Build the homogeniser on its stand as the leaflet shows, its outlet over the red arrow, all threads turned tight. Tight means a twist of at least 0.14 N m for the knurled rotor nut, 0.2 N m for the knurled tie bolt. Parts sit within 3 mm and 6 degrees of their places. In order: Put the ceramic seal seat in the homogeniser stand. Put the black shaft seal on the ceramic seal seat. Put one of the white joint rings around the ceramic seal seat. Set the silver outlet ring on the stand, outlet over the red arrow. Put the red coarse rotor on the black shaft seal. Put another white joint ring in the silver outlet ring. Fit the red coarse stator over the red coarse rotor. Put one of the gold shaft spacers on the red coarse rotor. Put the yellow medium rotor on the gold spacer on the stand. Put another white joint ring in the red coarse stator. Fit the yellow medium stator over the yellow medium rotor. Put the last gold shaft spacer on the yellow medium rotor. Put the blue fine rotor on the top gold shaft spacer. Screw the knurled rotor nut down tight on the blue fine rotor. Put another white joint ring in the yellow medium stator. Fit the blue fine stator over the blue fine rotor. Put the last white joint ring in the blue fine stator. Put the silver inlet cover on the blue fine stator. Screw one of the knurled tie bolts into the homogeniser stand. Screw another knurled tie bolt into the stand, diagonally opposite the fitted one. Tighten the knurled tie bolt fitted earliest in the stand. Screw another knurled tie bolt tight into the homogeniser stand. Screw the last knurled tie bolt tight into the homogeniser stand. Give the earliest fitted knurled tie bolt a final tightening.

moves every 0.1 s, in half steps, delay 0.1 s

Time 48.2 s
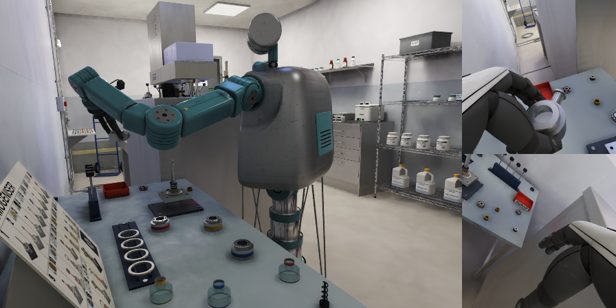C510 R514508638500600500402500480096t515488623i521606624m504606625e588500676 L406524509538590523553500415050t515487624i524422625m506421625e455514451

L619540539501572498500e512518497
L617546537503570497500e511512495
L610550535503566497500e509504493
L599550532503560497500e503510503
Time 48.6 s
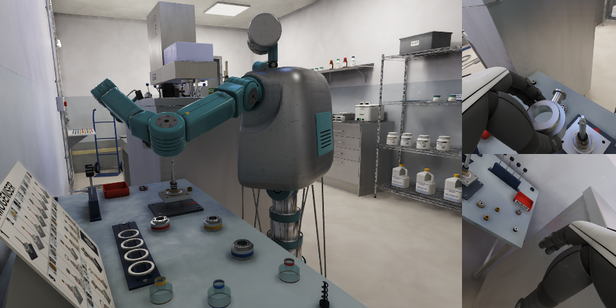C510 R514508638500600500402500480096t515488623i521606624m504606625e588500676 L431533516545589501505499400050t515487624i524422625m506421625e458518451

L574540525501544498500
L551528519501530498500
L526514509502516499500
L507504504502506499500
